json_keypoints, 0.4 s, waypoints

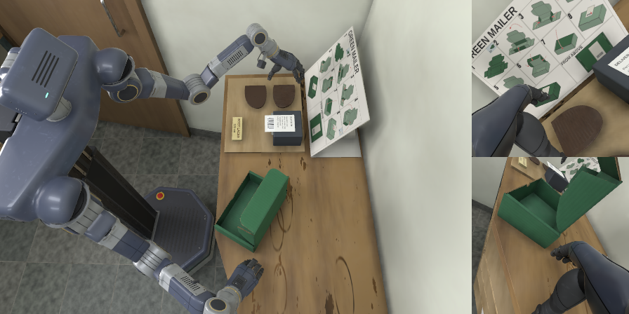R 501 -292 909, 3 5 -100, 43 90 5, 96, tips 15 -13 123, 21 106 124, 4 107 125, -13 107 121, -28 103 103. L 596 480 975, -1 0 -100, -100 3 1, 96, tips 16 15 121, 21 -105 124, 4 -110 124, -13 -110 120, -28 -107 100. Base. Camera 584 -415 2022, -12 44 -89, 99 12 -8
{"right": {"points": [498.0, -297.8, 1028.3, 475.8, -344.3, 905.4, 526.3, -240.0, 911.6], "thumb": [14.5, -12.6, 122.8], "index": [21.0, 105.6, 124.2], "middle": [3.8, 106.6, 125.3], "ring": [-12.7, 106.9, 121.4], "little": [-27.9, 102.7, 103.1]}, "left": {"points": [596.2, 480.1, 1094.5, 537.6, 481.6, 974.8, 653.6, 478.3, 974.2], "thumb": [15.5, 15.4, 121.3], "index": [20.7, -104.7, 124.5], "middle": [3.6, -110.1, 123.6], "ring": [-12.8, -110.2, 119.9], "little": [-27.8, -107.1, 99.7]}, "base": [0.0, 0.0, 0.000]}

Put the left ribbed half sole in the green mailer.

{"right": {"points": [498.0, -297.7, 1028.3, 475.9, -344.0, 905.3, 526.2, -240.0, 911.6], "thumb": [14.6, -12.7, 123.1], "index": [20.9, 105.6, 124.3], "middle": [3.7, 106.8, 125.3], "ring": [-12.6, 107.3, 121.9], "little": [-28.2, 104.8, 102.6]}, "left": {"points": [598.4, 481.8, 1020.2, 539.1, 481.4, 900.8, 655.1, 481.0, 899.6], "thumb": [15.6, 15.6, 121.2], "index": [21.0, -109.3, 121.7], "middle": [3.7, -110.1, 123.6], "ring": [-12.8, -110.4, 119.9], "little": [-27.7, -107.2, 99.6]}}
